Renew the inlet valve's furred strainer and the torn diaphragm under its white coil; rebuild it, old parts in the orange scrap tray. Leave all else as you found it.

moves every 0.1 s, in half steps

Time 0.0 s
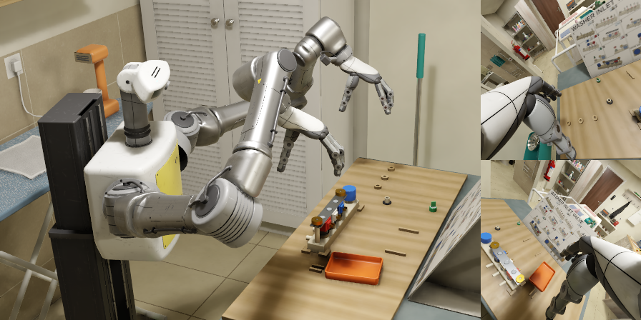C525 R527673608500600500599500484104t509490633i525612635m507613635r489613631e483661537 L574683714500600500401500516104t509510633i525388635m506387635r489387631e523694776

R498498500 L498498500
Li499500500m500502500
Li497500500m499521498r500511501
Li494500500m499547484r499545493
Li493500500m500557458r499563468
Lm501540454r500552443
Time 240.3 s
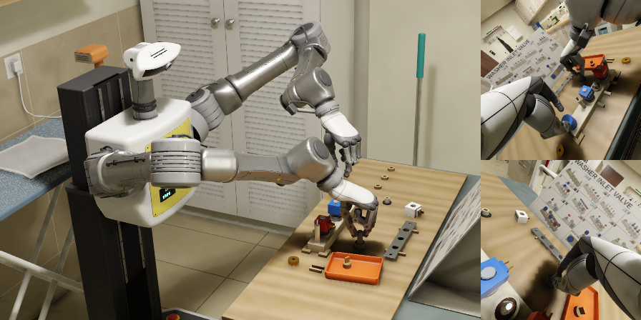C525 R558726623504600499598496480002t516537634i518561635m507549568r489547560e457655582 L553708672502600497441504581012t515470634i516430636m507453581r489456572e543653784

Rt501512496
Rt501512496
Rt501512496
Rt501509497i501491497
Rt500503499i500497499
Rt500499500i500501500
hold
Rt500499500i500501500
Ri500501500
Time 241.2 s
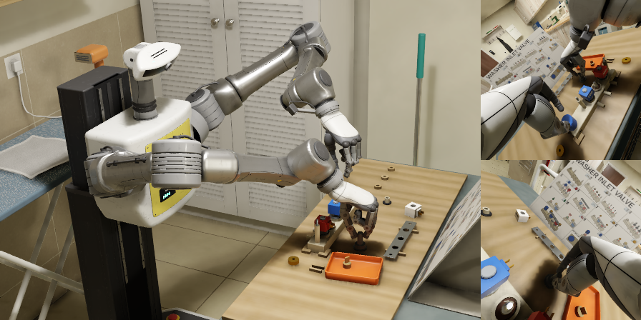C525 R558727623504600499598496481004t516536634i518563636m507549568r489547560e457656582 L553708672502600497441504581012t515470634i516430636m507453581r489456572e543653784

Rt500497500i500503500
Rt499495500i499506500m500499503r500498503
Ri499506500m500499504r500497507
Ri499504500m499499508r500497507
Rm499500505r500499506
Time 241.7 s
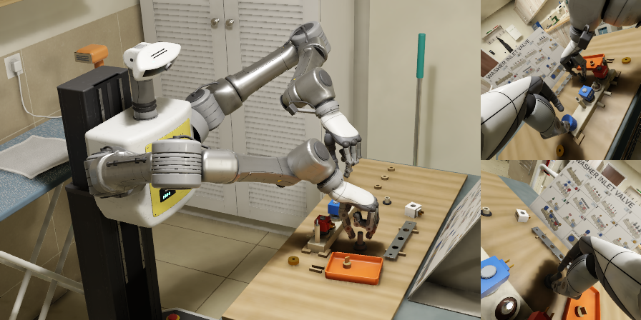C525 R558727623504600499598496481012t515531634i517570636m507547575r489544567e457656582 L553708672502600497441504581012t515470634i516430636m507453581r489456572e543653784

Rm500501504r500500504
Rm500500502r500500503
Rm500500502r500500502
Rm500500502
R497488499m500500502
R497476499m500500502
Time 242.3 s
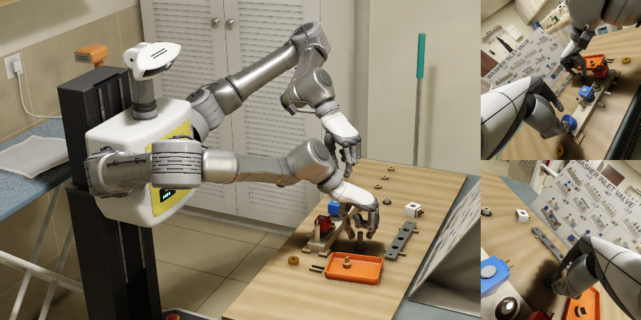C525 R558726623504600499598496481013t515530634i517571636m507548578r489544571e457655582 L553708672502600497441504581012t515470634i516430636m507453581r489456572e543653784

R496460502
R493450505500498500500
R484446514499490498500
R475450524499482498500
R463456536499478498500e475476498
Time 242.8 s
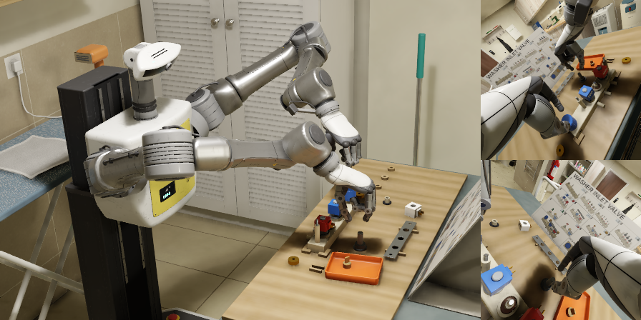C525 R556715626505600499599495487013t515530634i517571636m507548580r489544571e452650582 L553708672502600497441504581012t515470634i516430636m507453581r489456572e543653784

R454466544499476498500e473476499
R448476551501474497500
R450490550502476499500
R456502543502480499500
R465514535500486500500
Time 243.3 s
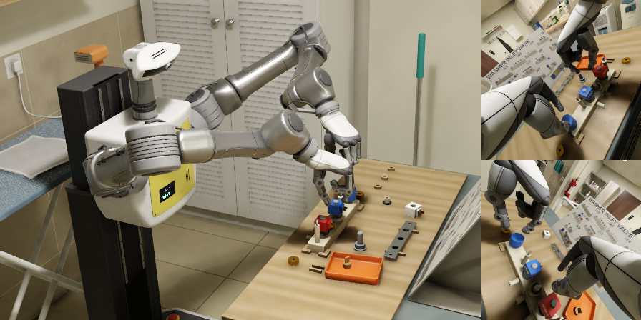C525 R544710638507600500599493508013t515530634i517571636m507548580r489544571e446647581 L553708672502600497441504581012t515470634i516430636m507453581r489456572e543653784

R478530520500492500500
R491542508
R496548502
R498544501e515524494
R498534501
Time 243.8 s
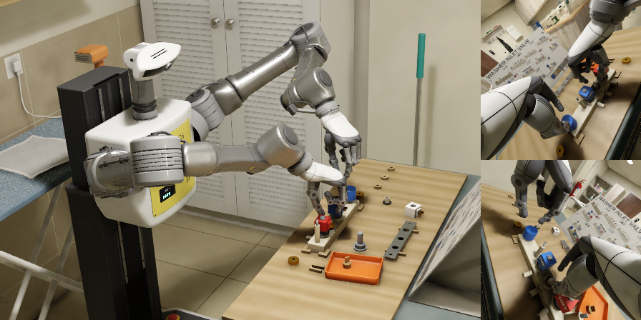C525 R542720640507600500599493511013t515530634i517571636m507548580r489544571e448652578 L553708672502600497441504581012t515470634i516430636m507453581r489456572e543653784

R496522502 L496498502
R496512502
hold
R498500501
hold
Rt500501500i499498500
Rt501505500i500495500
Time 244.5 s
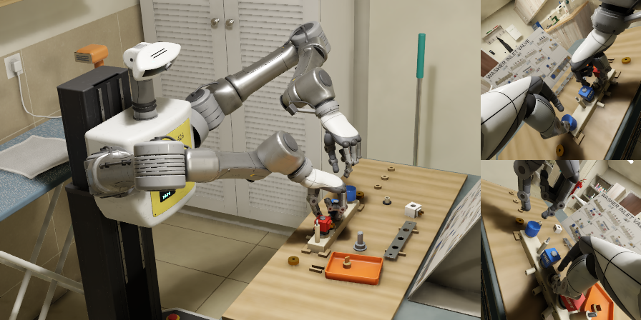C525 R542724640507600500599493511012t515530634i517570636m507548580r489544571e449654578 L553708672502600497441504581012t515470634i516430636m507453581r489456572e543653784

Ri500495500
Rt501504500i501494500
Rt501504500i501494500
Ri501494500
Rt500504500i500494500
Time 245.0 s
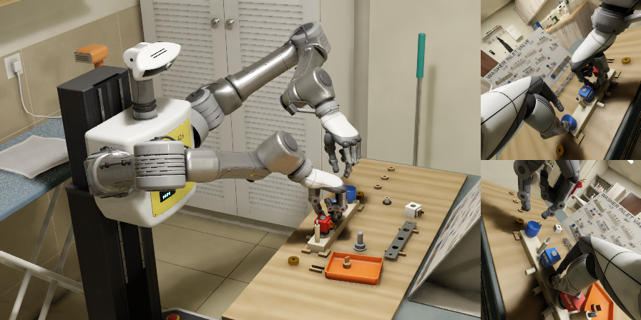C525 R542724640507600500599493511001t516537634i518561636m507548580r489544571e449654578 L553708672502600497441504581012t515470634i516430636m507453581r489456572e543653784

Rt500504500i500494500
Rt499500500i500498499
Rt500504498i501494497
Rt501509497i502490496m500499497r500500497
Rt501512496i502489496
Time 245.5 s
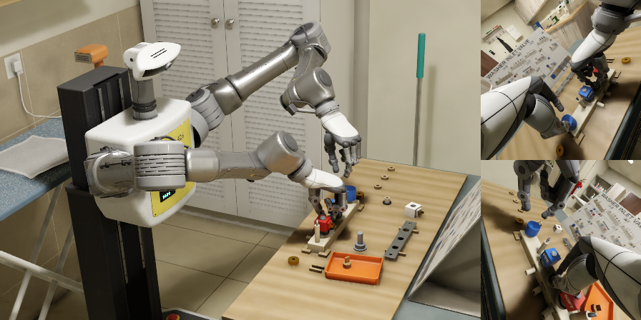C525 R542724640507600500599493511000t517538634i518558635m507547579r489544570e449654578 L553708672502600497441504581012t515470634i516430636m507453581r489456572e543653784

Rt501511496m500500497r500500497
Rt501511496m500500497r500500497
Rt501511497m500500497r500500497
Rt501510497m500500497r500500497
Rt501511497m500500497r500501497
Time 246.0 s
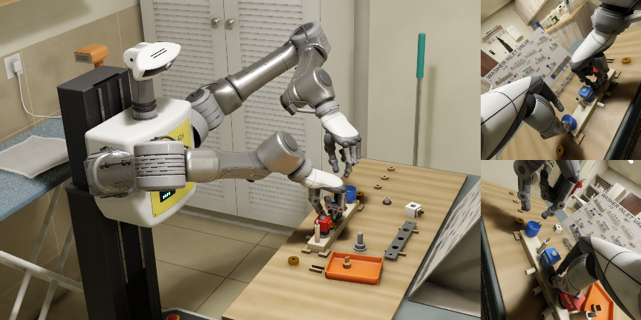C525 R542724640507600500599493511000t517539634i518558635m507547574r489544565e449654578 L553708672502600497441504581012t515470634i516430636m507453581r489456572e543653784

R498496501t501511497m500500497r500501497
R498486501t501511497m500500497r500501497
R498472501t501511497m500500497r500501498 L497498499
R497448499t501511497m500501497r500501498 L493496488500498500500
R497430499t501511496r500501499 L488494473500496500500
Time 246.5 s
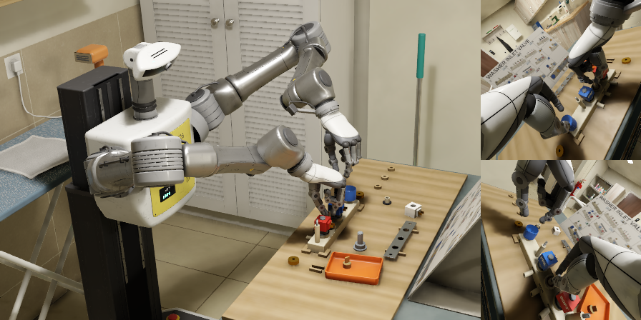C525 R542718640507600500599493511000t517539634i518558635m507548569r489546561e447651579 L553708671502600497441504581012t515470634i516430636m507453581r489456572e543653783

R493426490t501510496 L481492456499490498500
R486434478t501510496e466462506 L476492441499484498500
R472448451501504502500t501510497 L472492427499480498500
R459460426501506502500 L469494420499478498500e504478395
R449478409501508502500 L466498417499478498500
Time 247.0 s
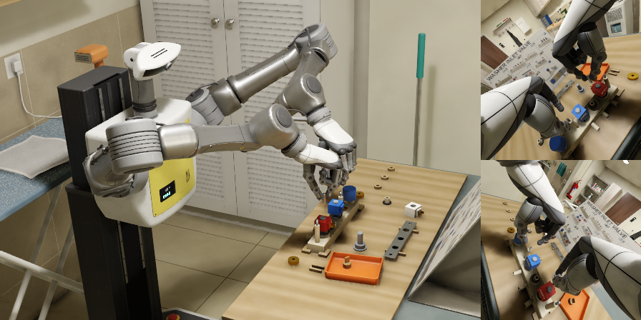C525 R537703631506600501599494509000t517539634i518558635m507548568r489546560e435643577 L547707656503600497430504571012t515470634i516430636m507453581r489456572e545649764

R447488403499508503500t501511497 L467504420499478498500
R446498401499510503500t501511497 L473518433499480498500
R447502403499510503500t501511497e422518475 L480530450497484499500
R448506405499510503500t501510497e423518479 L488548473497490499500
R448506407499508503500t501510497e427518484 L494562492
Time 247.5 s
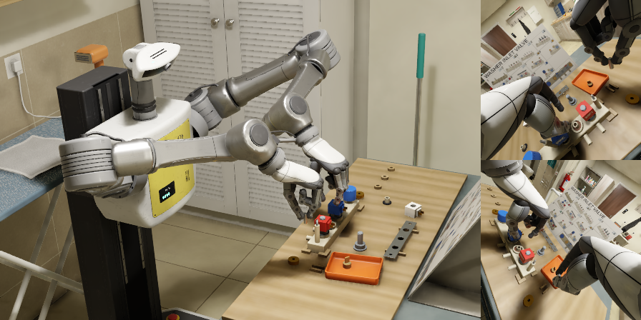C525 R524703606505600501600495501000t517539634i518558635m507548568r489546560e413648570 L541713640504600497420505560012t515470634i516430636m507453581r489456572e545650743

R451510412499508503500t501510496 L499562503500500500500
R457510421499506503500t501511496 L500552504
R468508442t501511497 L499538503e508520492
R477504462t501510497 L499526503
R488500483 L499512503
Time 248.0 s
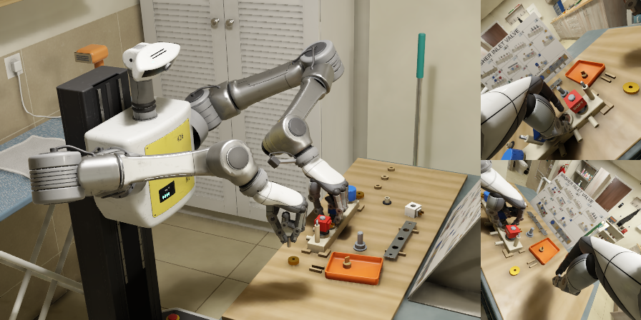C525 R514706588504600501600496497000t517539634i518558635m507548568r489546560e400653567 L541725640504600497420505560012t515470634i516430636m507453581r489456572e547656740

Rt501511497
Rt501511497
Rt501511497
Rt501510496
Rt501510496
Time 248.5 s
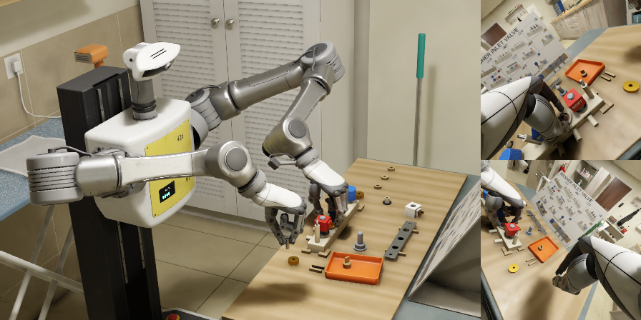C525 R513706586504600500600496497000t517539634i518558635m507548568r489546560e399653567 L541726640504600497420505560012t515470634i516430636m507453581r489456572e548657740

R500498504t501510496 L500496504
R501498506t501511497
Rt501511497 L500498504
Rt501511497
Rt501510497
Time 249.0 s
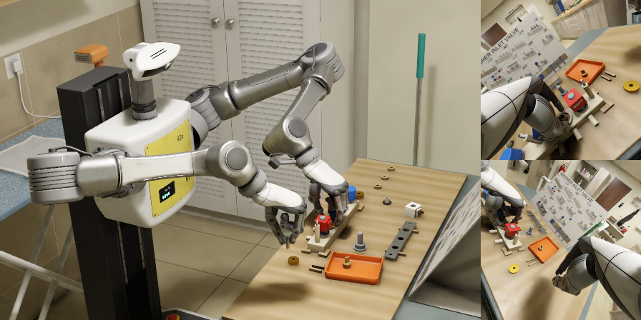C525 R514706587504600500600496497000t517539634i518558635m507548568r489546560e399653567 L541726640504600497420505560012t515470634i516430636m507453581r489456572e548657740

Rt501510497
Rt501511497 Lt501496500i500504500
Rt501511497 Lt501494500i500505500
Rt501511496 Li500505500
Rt501511496 Lt501495500i501506500
Rt501510496 Lt501495500i501506500
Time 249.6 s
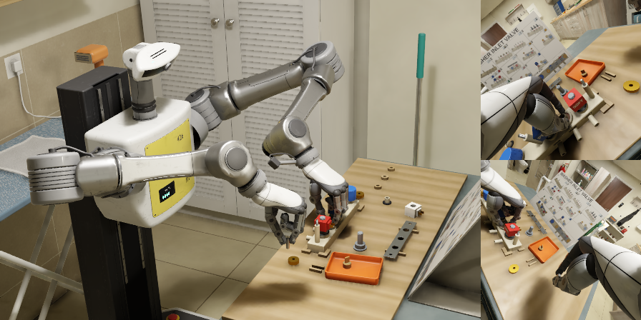C525 R514706587504600500600496497000t517539634i518558635m507548568r489546560e399653567 L541726640504600497420505560004t516464635i517436636m507453581r489456572e548657740

Rt501510497 Lt500500499i501506500
Lt500496499i500503499m500500499
Lt501492497i501507497m500500497r500500497
Lt501491498m500500496
Lt501490498r500500497
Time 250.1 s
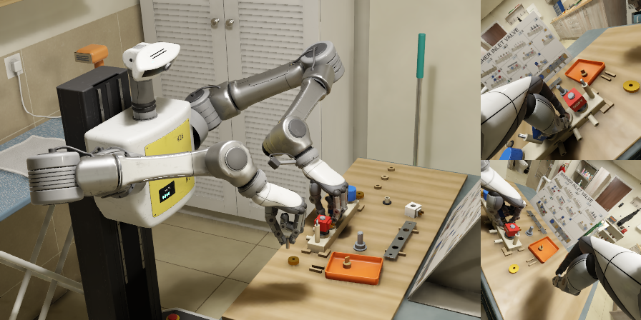C525 R514706587504600500600496497000t517539634i518558635m507548568r489546560e399653567 L541726640504600497420505560002t516464634i517439635m507453577r489456569e548657740

Lt501491498m500500497r500500497
Lt501492498m500500497r500500497
Lt501492498m500500497r500500497
L501492502t501492498m500500497r500499497
L499480503
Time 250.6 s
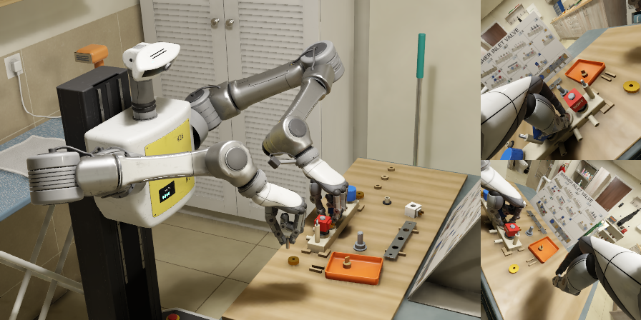C525 R514706587504600500600496497000t517539634i518558635m507548568r489546560e399653567 L542725640504600497420505560002t516463635i517438635m507452573r489456564e548657741

L499460503m500500497r500499498
L499440503
L500432500
L501438497
L505454482500504500500
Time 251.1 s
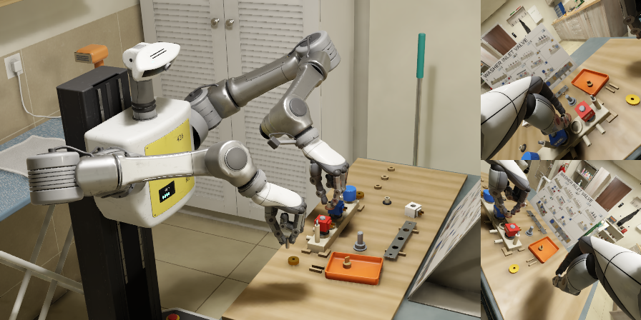C525 R513706587504600500600496497000t517539634i518558635m507548568r489546560e399653567 L542711639504600497420505560002t516463635i517438635m507452571r489455563e545650742

L516472462500510500500e493494475
L525492441500516500500e496508460
L529506431499520498500
L530518424497522499500
R500496504 L530524424497522499500
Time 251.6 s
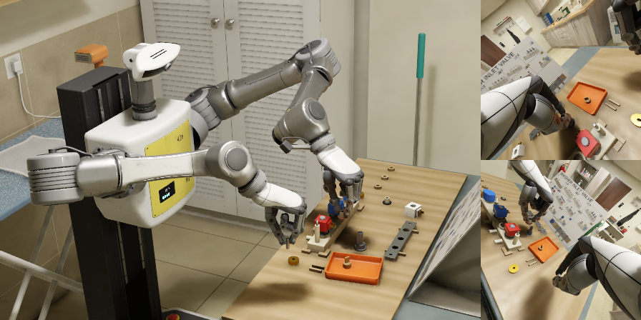C525 R514706587504600500600496497000t517539634i518558635m507548568r489546560e399653567 L548711622503600497430504572002t516463635i517438635m507452571r489455563e544652733

L531530425497524499500
L530534428497524499500
L528540433497522499500
L525542437497520499500e496546445
L521536449497516499500e494540452
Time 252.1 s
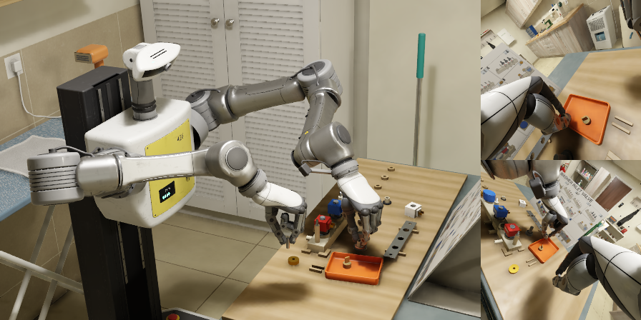C525 R514706587504600500600496497000t517539634i518558635m507548568r489546560e399653567 L555720606503600497444504583002t516463635i517438635m507452571r489455563e543663719

L515528465e493528464
L507520482497504499500e497522477
L501508493
hold
hold
hold
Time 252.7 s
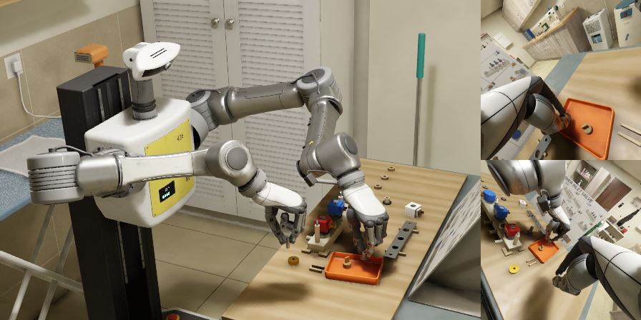C525 R514706587504600500600496497000t517539634i518558635m507548568r489546560e399652567 L557724600503600496448505585002t516463635i517438635m507452571r489455563e543667714

hold
L498508501
L497518497
L497526497
L498526501
Rt501511497 L499522503
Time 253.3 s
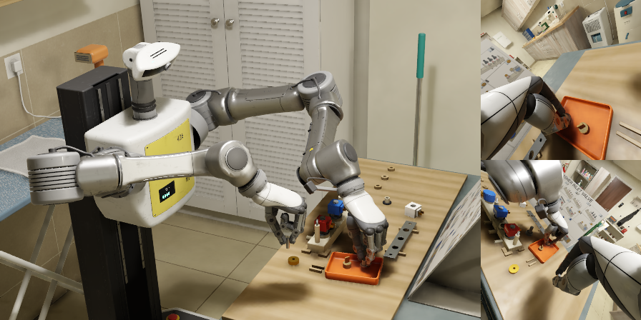C525 R514706587504600500600496497000t517539634i518558635m507548568r489546560e399652567 L557729599503600496448505585002t516463635i517438635m507452571r489455563e543670713

L499514503
L499506503
hold
hold
Lt501494498i501505499
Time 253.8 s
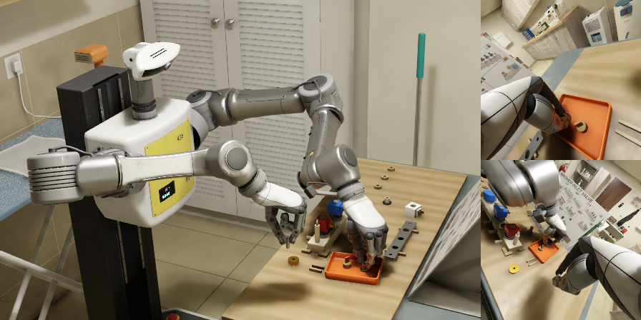C525 R514706587504600500600496497000t517539634i518558635m507548568r489546560e399652567 L557731599503600496448505585001t516463635i517438635m507452571r489455563e543671713

Lt500498500i500502500
Lt500501500i500500499
Li500500499
Lt500501500i500499500
Lt500501500i500499500
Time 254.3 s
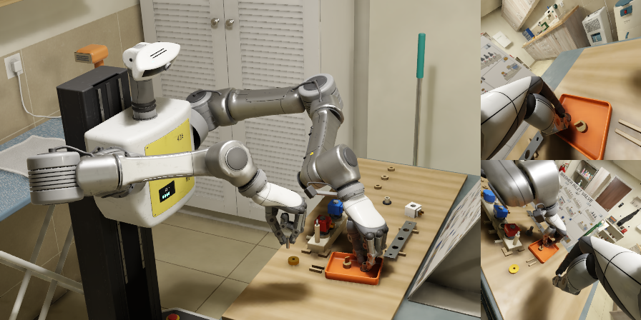C525 R514706587504600500600496497000t517539634i518558635m507548568r489546560e399652567 L557731599503600496448505585004t516464635i517436635m507452571r489455563e543671713

Lt499503500i499497500
Lt499506500i499494500m500500502r500501503
Li499494500m500499504r500501505
Lm500500505r500501506
Lt500500499m499499504r500501505
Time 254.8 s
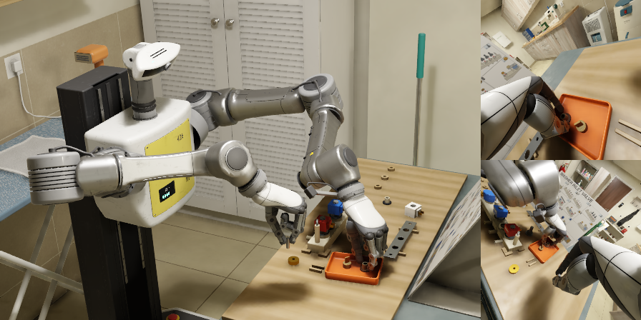C525 R514706587504600500600496497000t517539634i518558635m507548568r489546560e400652567 L557731599503600496448505585013t515470635i516430635m507452574r489456568e543672713

Lm499500502
Lm500500502r500500502
R502498510 Lm500500502
R509498520 Lm500500502
R516498537 L499488503m500500502
